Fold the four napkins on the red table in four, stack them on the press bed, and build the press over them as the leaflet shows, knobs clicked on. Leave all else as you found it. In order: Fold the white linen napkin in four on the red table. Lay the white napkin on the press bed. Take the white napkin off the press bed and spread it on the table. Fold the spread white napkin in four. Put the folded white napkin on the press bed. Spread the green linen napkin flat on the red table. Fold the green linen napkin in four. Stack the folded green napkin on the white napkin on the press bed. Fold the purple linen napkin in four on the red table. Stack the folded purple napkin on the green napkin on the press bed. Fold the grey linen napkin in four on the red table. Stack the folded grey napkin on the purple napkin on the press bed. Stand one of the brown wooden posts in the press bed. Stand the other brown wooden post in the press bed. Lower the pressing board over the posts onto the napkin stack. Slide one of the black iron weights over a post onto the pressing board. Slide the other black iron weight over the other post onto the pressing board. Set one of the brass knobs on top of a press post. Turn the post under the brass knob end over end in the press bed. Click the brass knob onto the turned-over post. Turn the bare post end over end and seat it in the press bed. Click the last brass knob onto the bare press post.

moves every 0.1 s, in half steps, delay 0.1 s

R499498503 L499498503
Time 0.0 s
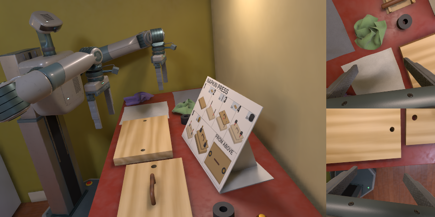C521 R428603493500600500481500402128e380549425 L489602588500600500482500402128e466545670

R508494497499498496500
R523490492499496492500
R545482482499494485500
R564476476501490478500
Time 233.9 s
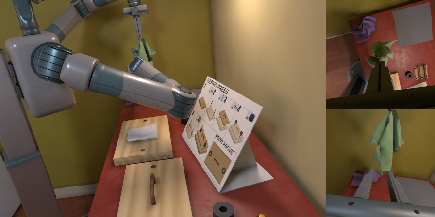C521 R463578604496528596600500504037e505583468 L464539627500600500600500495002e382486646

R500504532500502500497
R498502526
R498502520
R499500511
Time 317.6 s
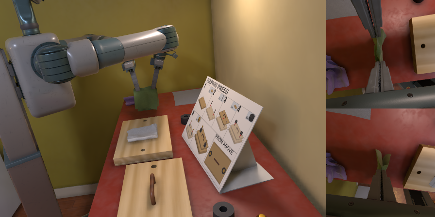C521 R473607601466594499504500400003e498532517 L451607601511599500504500400002e381536658

hold
hold
hold
hold
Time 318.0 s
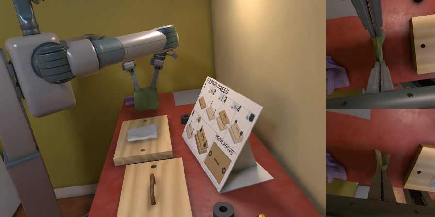C521 R473607601466594499504500400003e499532517 L451607601511599500504500400002e381536658

hold
hold
hold
hold
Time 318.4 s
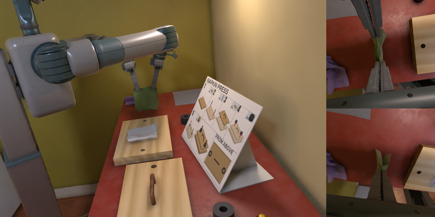C521 R473607601466594499504500400003e499532517 L451607601511599500504500400002e381536658

hold
R500508494 L499508492501500497500
R499516490 L500516487
R499516490500502500500 L500518487
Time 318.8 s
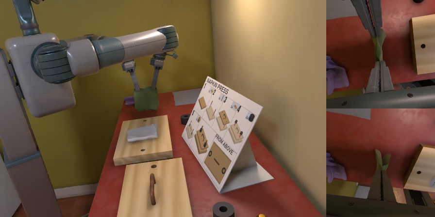C521 R473608601466594499504500400003e499532517 L451608600512599501504500400002e382537657

hold
hold
R499498496500500500500 L499498496
R499498496
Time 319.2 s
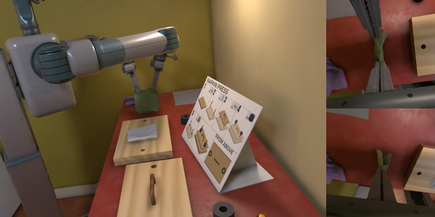C521 R473609600466594499503500400003e499533517 L452610599512599501504500400002e382538657

hold
hold
hold
B498498500
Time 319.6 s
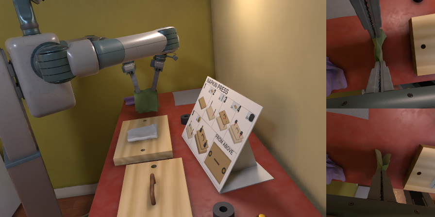C521 R473609600466594499503500400003e499533517 L452610599512599501504500400002e382538657

B492490500
B483480500
B474469500
B467461499
